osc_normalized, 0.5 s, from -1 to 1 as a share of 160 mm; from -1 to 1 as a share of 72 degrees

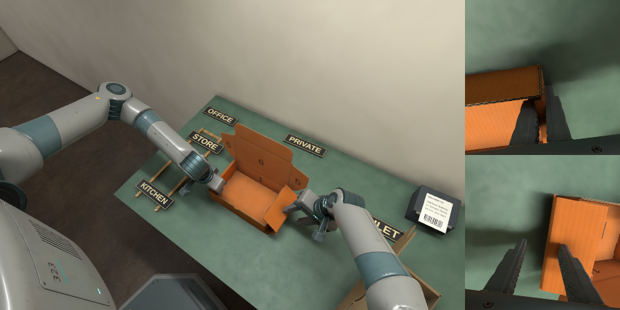R 623 -174 80, -8 46 -89, -13 88 46, 48. L 539 115 18, 24 4 -97, -16 99 1, 9. Base. Camera 286 -340 946, 35 46 -81, 71 -70 -9

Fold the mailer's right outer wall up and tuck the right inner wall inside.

[-0.153, 0.244, 0.022, -0.014, -0.094, -0.026, 0.15, 0.000, 0.000, 0.000, 0.000, 0.000, 0.000, 0.92, 0.000, 0.000, -0.001]
